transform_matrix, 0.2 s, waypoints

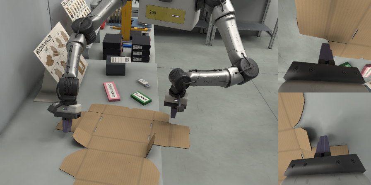R 740 -183 34, 42 14 -90, 20 -98 -6, 0. L 473 190 51, 3 -2 -100, 23 -97 3, 0. Base. Camera 1438 373 762, -80 -29 -53, -37 93 5
right matrix: 0.885 0.196 0.422 0.740 0.153 -0.979 0.135 -0.183 0.440 -0.055 -0.896 0.034; gripper: 0.000
left matrix: 0.974 0.225 0.034 0.473 0.226 -0.974 -0.024 0.190 0.028 0.031 -0.999 0.051; gripper: 0.000
base: 0.000 0.000 0.000

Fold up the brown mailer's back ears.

right matrix: 0.897 0.177 0.404 0.742 0.086 -0.969 0.232 -0.172 0.433 -0.173 -0.885 0.037
left matrix: 0.963 0.230 0.141 0.528 0.252 -0.953 -0.166 0.199 0.096 0.195 -0.976 0.059
